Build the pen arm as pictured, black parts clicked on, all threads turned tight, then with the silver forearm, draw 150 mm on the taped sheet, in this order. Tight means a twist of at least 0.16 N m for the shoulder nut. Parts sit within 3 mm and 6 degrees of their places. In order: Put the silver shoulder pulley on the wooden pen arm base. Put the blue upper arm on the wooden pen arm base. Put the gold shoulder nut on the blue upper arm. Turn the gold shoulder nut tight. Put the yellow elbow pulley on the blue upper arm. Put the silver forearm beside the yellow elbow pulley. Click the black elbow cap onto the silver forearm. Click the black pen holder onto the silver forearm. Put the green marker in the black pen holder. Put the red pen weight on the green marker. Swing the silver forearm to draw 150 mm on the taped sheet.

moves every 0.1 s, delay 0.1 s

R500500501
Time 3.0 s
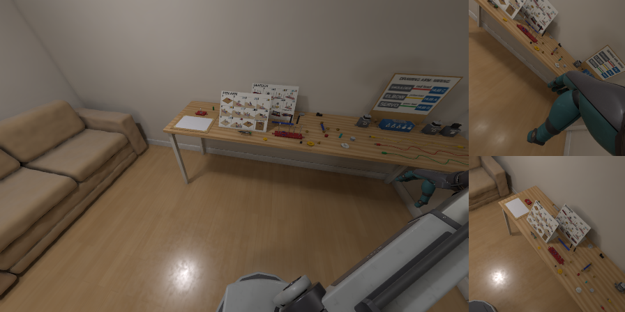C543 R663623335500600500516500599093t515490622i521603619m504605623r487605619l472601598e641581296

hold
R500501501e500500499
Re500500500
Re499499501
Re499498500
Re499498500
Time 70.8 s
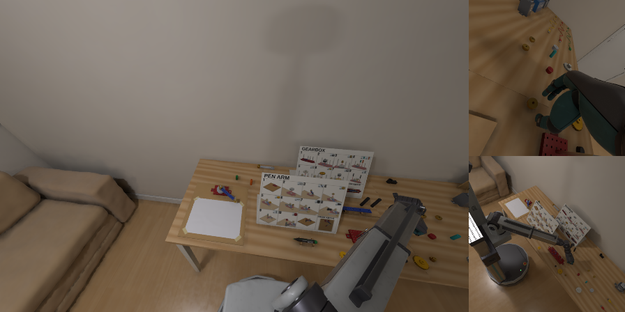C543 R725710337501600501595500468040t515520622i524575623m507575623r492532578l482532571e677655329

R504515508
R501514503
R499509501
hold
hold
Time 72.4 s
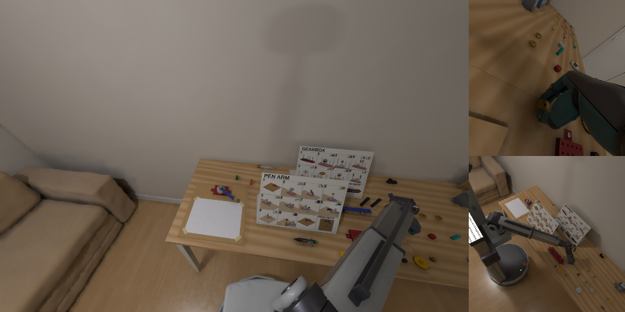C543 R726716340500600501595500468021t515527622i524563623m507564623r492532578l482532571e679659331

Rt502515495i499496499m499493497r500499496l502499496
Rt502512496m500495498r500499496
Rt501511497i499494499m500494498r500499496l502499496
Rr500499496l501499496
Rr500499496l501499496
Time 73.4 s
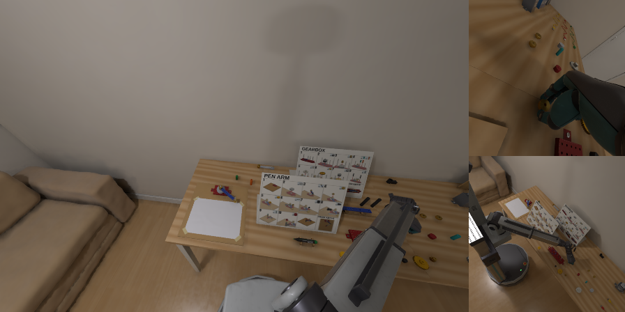C543 R726714339500600501595500468019t515529622i524563623m506563623r492529569l484530559e679657331

R494472506499492502500
R485468513499485504500r500500496l500501499
R472465523499478507500
R461465531498473508500
R455468536497471508500t502513496m500494498r500500498l501500500
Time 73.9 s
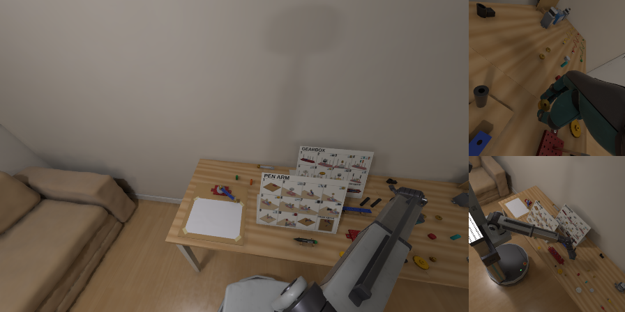C543 R715697348492600497600508498019t515529622i524563623m506563623r492529565l483531557e672641332

R451472537497470508500t502514496i499494499m500493498
R448475538497470507500t502515495i499493498m500492497
R446478537496470506500
R445480537496470505500
R443482536496469505500
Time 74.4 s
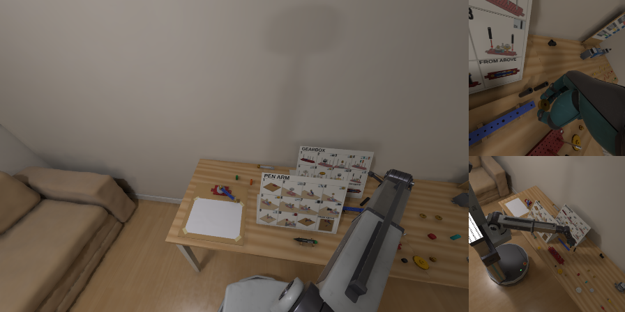C543 R689685366487598483586520547018t515530622i524563623m506563623r492528564l483531556e655628341

R442483535496469504500
R441485533496470503500
R439485532496470503500
R438486530496469502500
R437487528496469502500
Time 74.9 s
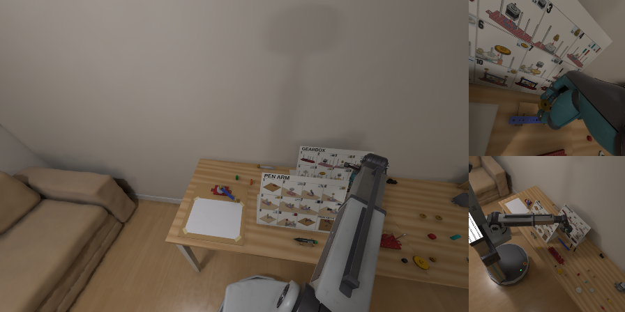C543 R659676382496595470548528583018t515530622i524563623m506563623r492528564l483531556e636620353

R436488526497470502500
R436490524498470501500
R435491522498470501500
R434492521499469501500
R433493518499469501500
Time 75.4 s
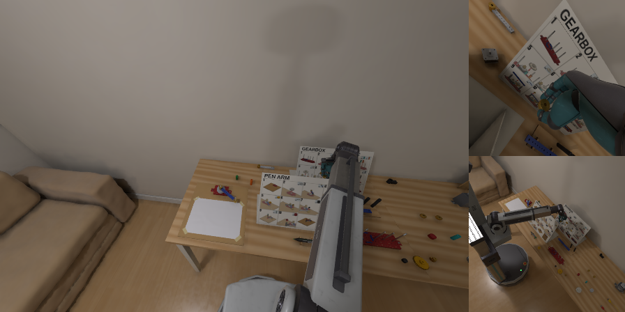C543 R626671394513594469498532595018t515530622i524563623m506563623r492528564l483531556e613615362

R433495516500470501500
R432497514500470501500
R432498512500470501500
R432500510500469502500
R432501509501469503500
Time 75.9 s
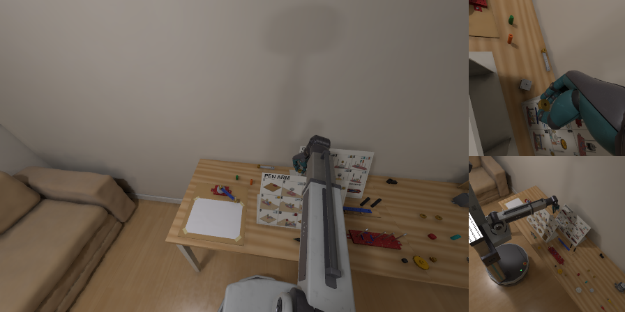C543 R592669401527594480449532580018t515530622i524563623m506563623r492528564l483531556e589613368

R433503507501470503500
R433505505501470504500
R433508503501470505500
R433510502500469505500
R434511501500469505500
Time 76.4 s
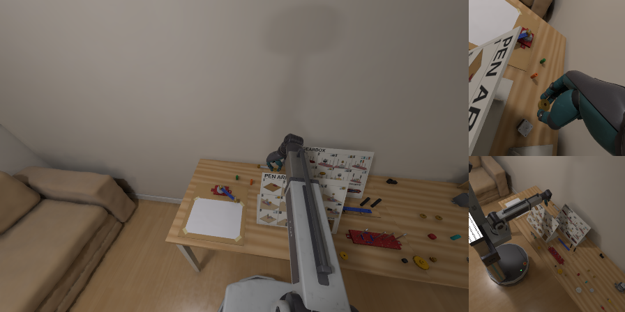C543 R557671404529596497413527542018t515530622i524563623m506563623r492528564l483531556e566616373

R434512501499470506500
R435514500498470507500
R435516499498469507500
R436517498498469507500
R436518497496469507500
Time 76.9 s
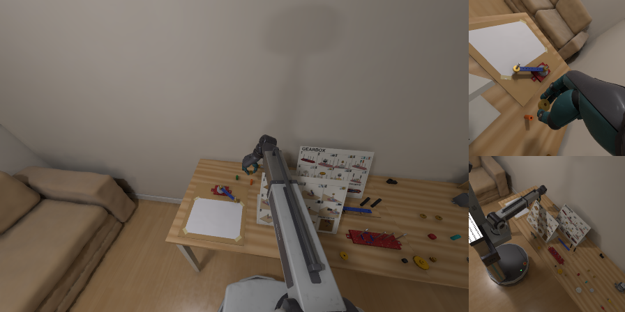C543 R523679404517598508402518489018t515530622i524563623m506563623r492528564l483531556e543623382

R437520497495469507500
R438521497494469507500
R441523497493471507500
R447524497493473506500
R460523497494479505500
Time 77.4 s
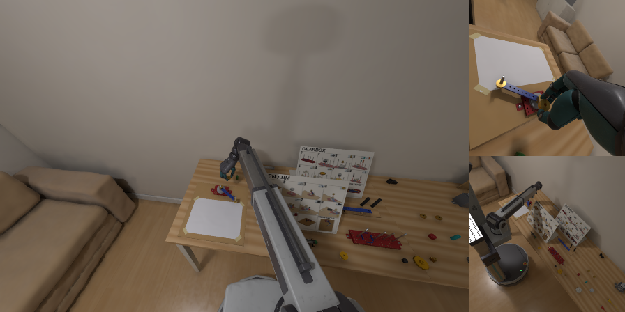C543 R492690402503600504420505440018t515530622i524563623m506563623r492528564l483531556e517635396

R476520499496486503500
R490515499498493502500
R497507500499497501500
hold
hold
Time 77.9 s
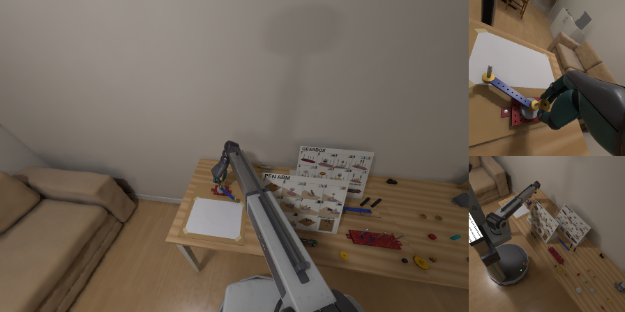C543 R485696401500600500430500429018t515530622i524563623m506563623r492528564l483531556e509642401

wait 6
R502499500
hold
hold
hold
R501500499
R502502498
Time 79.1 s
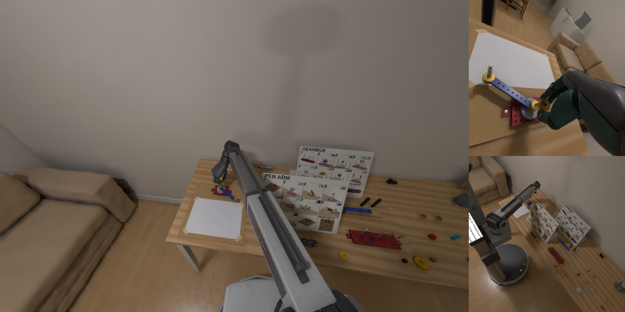C543 R485696401500600500430500429018t515530622i524563623m506563623r492528564l483531556e510642400

R502503496
R502503496
R501503496
R501503497
R501503498t503515495
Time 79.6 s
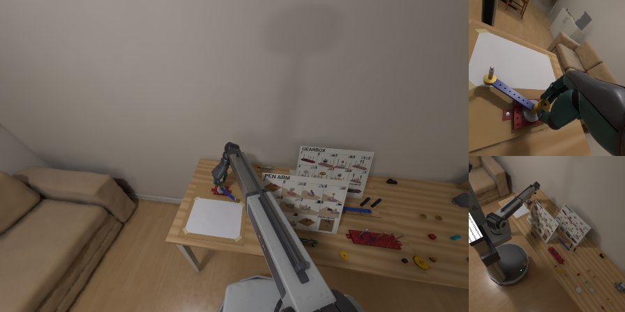C543 R485698399500600500430500429018t515530622i524563623m506563623r492528564l483531556e510643398

R501503499
R501503500
R501503500
R501500500
hold
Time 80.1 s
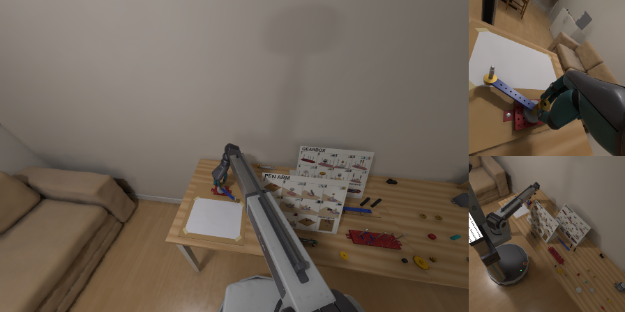C543 R485699399500600500430500429018t516530622i524563623m506563623r492528564l483531556e510644398

hold
hold
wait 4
R502500500
R501500499
R500500499t501515495
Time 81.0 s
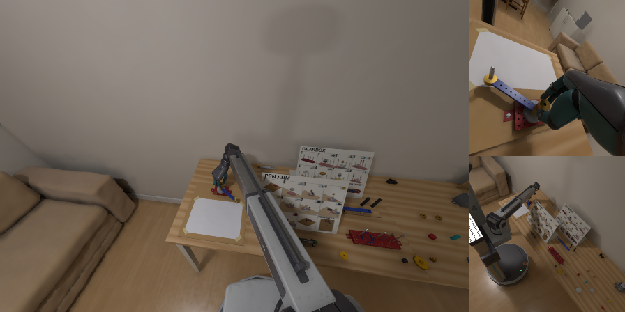C543 R486699399500600500430500429018t516530622i524563623m506563623r492528564l483531556e510644398

R499500501
hold
R500500502
R501500502
R502500502
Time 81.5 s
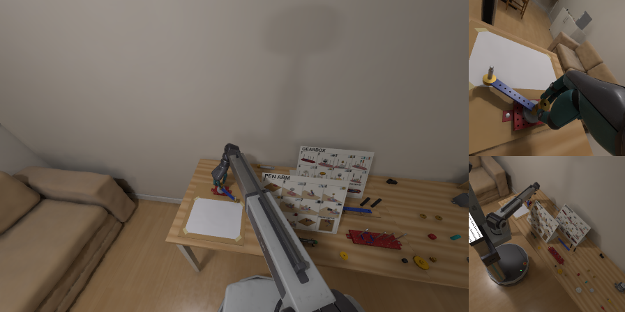C543 R485699399500600500430500429018t516530622i524563623m506563623r492528564l483531556e509644398

R503500501
R503500500
R503500499
R501500499
R500500500
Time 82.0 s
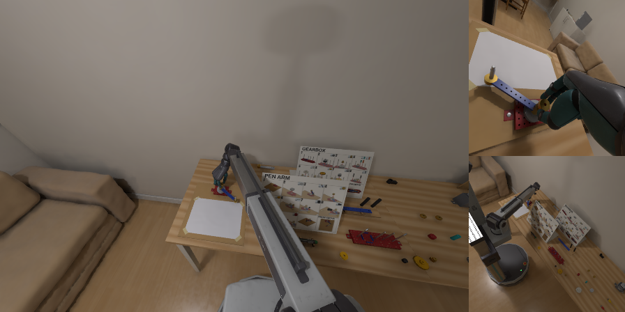C543 R486699399500600500430500429018t516530622i524563623m506563623r492528564l483531556e510644398

hold
Rt500515495m500493497
hold
hold
R500501500
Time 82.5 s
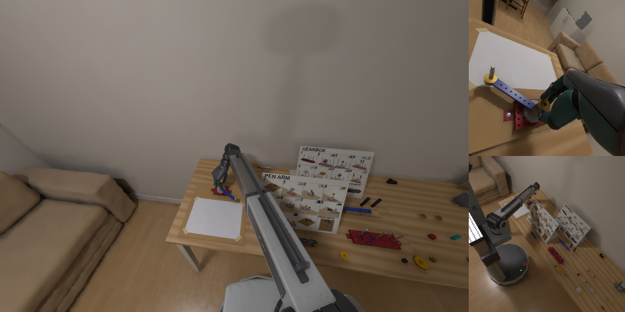C543 R486699399500600500430500429018t514530622i524563623m507563623r492528564l483531556e510644398

R500502500
R501503500
R501500500
R501499501
hold
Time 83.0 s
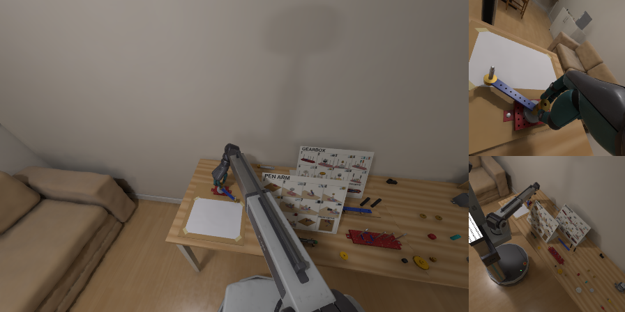C543 R485699399500600500430500429018t514530622i524563623m507563623r492528564l483531556e510644398

hold
R501500500
hold
Rt503515496
R501495500
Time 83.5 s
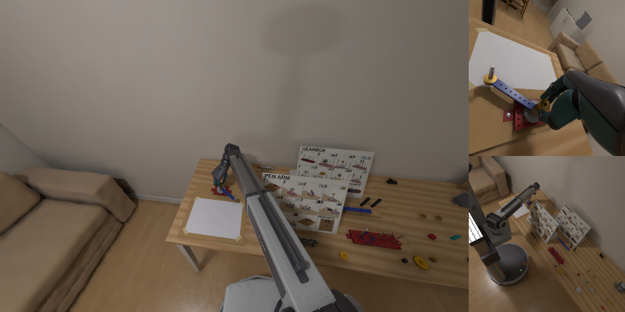C543 R485699399500600500430500429018t514530622i524563623m507563623r492528564l483531556e510644398

R501490500
R501490500
hold
hold
R501500501
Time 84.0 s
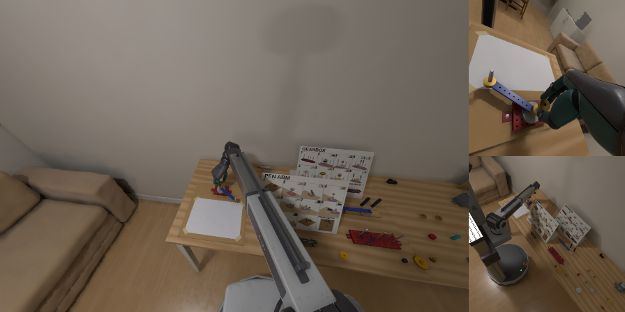C543 R485696399500600500430500429018t515530622i524563623m507563623r492528564l483531556e510642398

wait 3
R501500500
R500502501
R499504501
R499505501
R500505501
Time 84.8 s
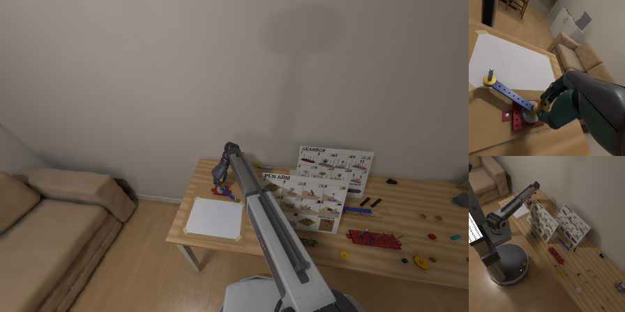C543 R485697399500600500430500429018t515530622i524563623m507563623r492528564l483531556e509643398

R501504501
R501503501
R501503501
R501503500
R501500500
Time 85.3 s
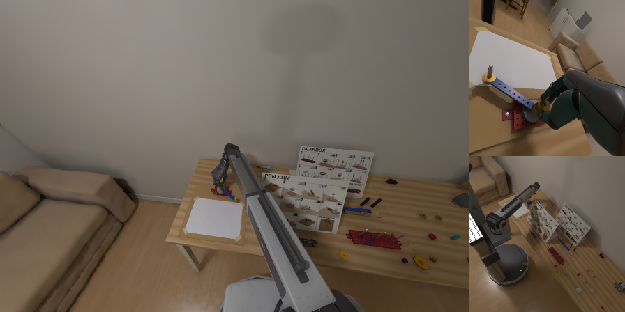C543 R485699399500600500430500429018t515530622i524563623m507563623r492528564l483531556e509645399

hold
hold
Rt503515494i498492498m499493498
hold
hold
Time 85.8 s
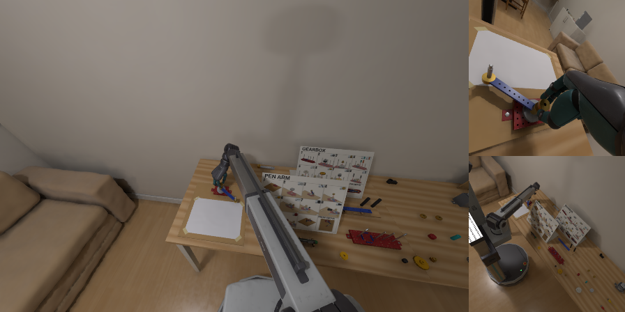C543 R485699399500600500430500429018t515530622i524564623m506564623r492528564l483531556e509645399

hold
R502499500
Rt501512496
R501499499t501510497i499493499m500494498
Rt501511497i499492499
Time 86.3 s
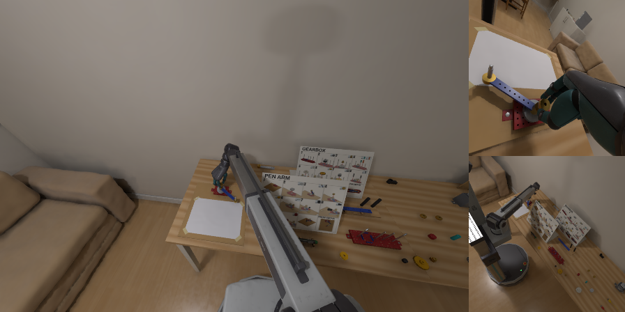C543 R485699399500600500430500429018t515531622i523564623m506564623r492528564l483531556e510645398

R500500500t502512496
R499500502
R500500502t502513496
R501499502t501511497i499494499m500495498
R503499502
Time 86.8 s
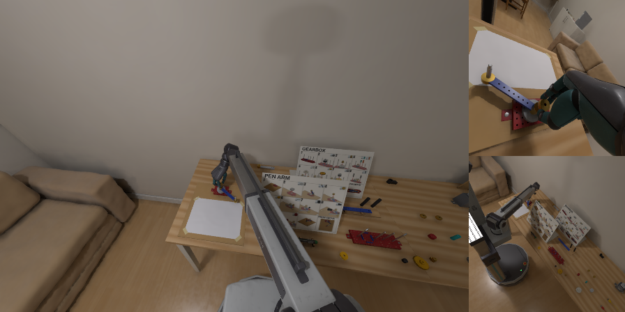C543 R485699399500600500430500429018t515530622i523563623m506563623r492528564l483531556e509645399

R503499501t501512496
R503499500t501513496i499493499m500494498
Rt502514495i499491498m500492497
R502500500
R501500500
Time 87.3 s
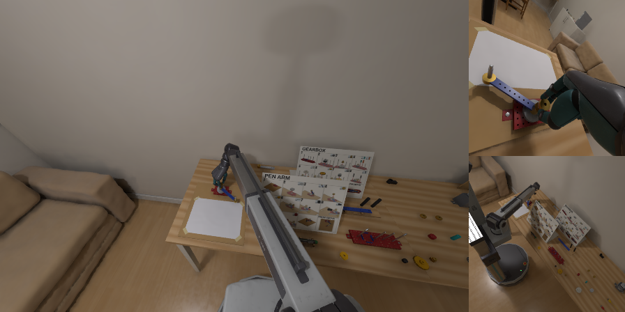C543 R485699399500600500430500429018t514531622i524564623m506564623r492528564l483531556e510645399

Ri498491498
hold
hold
R501500501
R501502501
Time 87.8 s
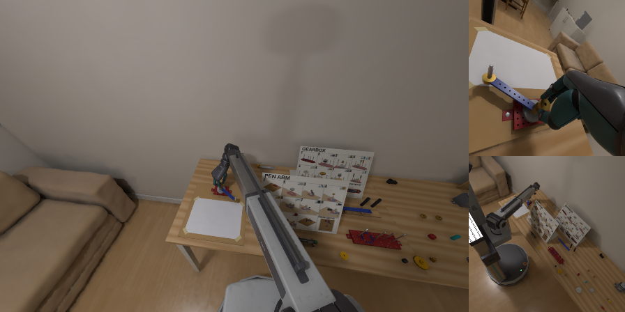C543 R485699399500600500430500429018t515531622i524564623m506564623r492528564l483531556e509645399

R501504501
R501505500
hold
hold
R501500501
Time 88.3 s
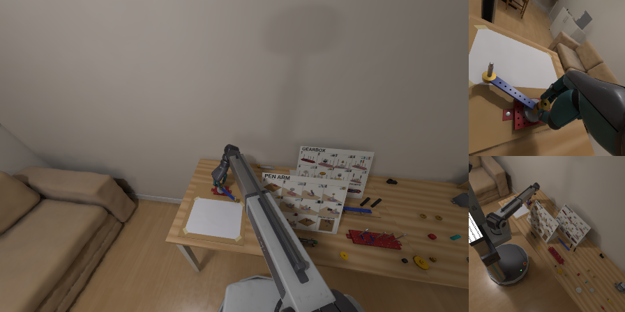C543 R485701399500600500430500429018t515531622i524564623m506564623r492528564l483531556e509646399

hold
hold
R502499500500514500500t502518494i498488497m500489496
R502499500500529500500t502519493
R501500500500543500500
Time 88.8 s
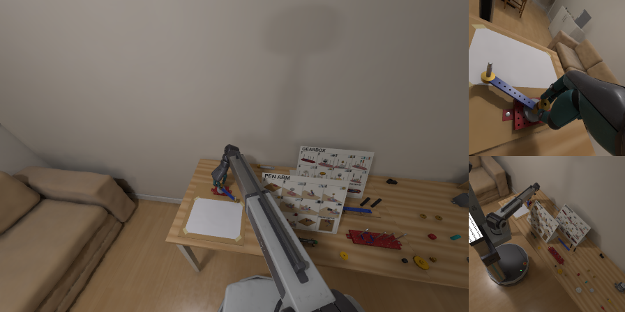C543 R485701399500600500421500439018t514531622i523564623m506564624r492528564l483531556e513646395

R501500501500551500500
R501499501501556500500
R501499500501557500500
R501500500501557500500
R501500500501557500500
